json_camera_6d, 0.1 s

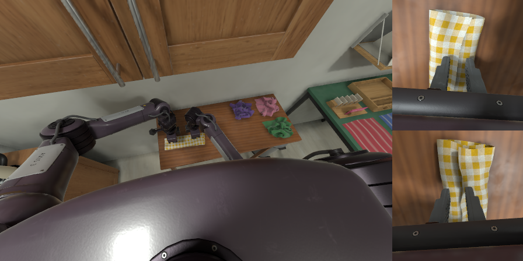R -13 27 790, 0 45 89, 20 87 -44, 22. L -131 51 778, 0 45 89, -20 -87 44, 22. Base. Head -12 63. Camera 1528, 0 -45 -89
{"right": {"position": [-0.013, 0.027, 0.790], "rotation": [0.979, -0.180, 0.096, 0.204, 0.872, -0.445], "gripper": 0.022}, "left": {"position": [-0.131, 0.051, 0.778], "rotation": [-0.980, 0.179, -0.089, -0.200, -0.874, 0.443], "gripper": 0.022}, "base": [0.000, 0.000, 0.000], "head": [-0.201, 1.099]}

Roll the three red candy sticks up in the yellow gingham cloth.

{"right": {"position": [-0.014, 0.023, 0.791], "rotation": [0.979, -0.180, 0.096, 0.204, 0.873, -0.443], "gripper": 0.022}, "left": {"position": [-0.132, 0.046, 0.781], "rotation": [-0.980, 0.179, -0.089, -0.200, -0.875, 0.441], "gripper": 0.022}, "base": [0.000, 0.000, 0.000], "head": [-0.203, 1.099]}
